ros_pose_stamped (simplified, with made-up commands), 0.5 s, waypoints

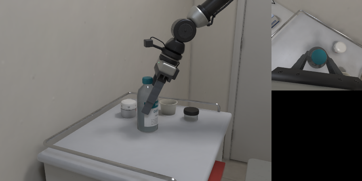R 599 243 1000, 38 19 -91, 44 -90 0, 69. Camera 256 998 1307, 43 -85 -29, -89 -45 -1
pose: {position: {x: 0.5988, y: 0.2433, z: 1.0002}, orientation: {x: -0.951, y: -0.218, z: -0.212, w: 0.050}}
gripper: {position: 0.0686}

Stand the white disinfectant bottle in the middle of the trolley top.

pose: {position: {x: 0.5986, y: 0.2433, z: 0.9982}, orientation: {x: -0.952, y: -0.219, z: -0.211, w: 0.049}}
gripper: {position: 0.1026}
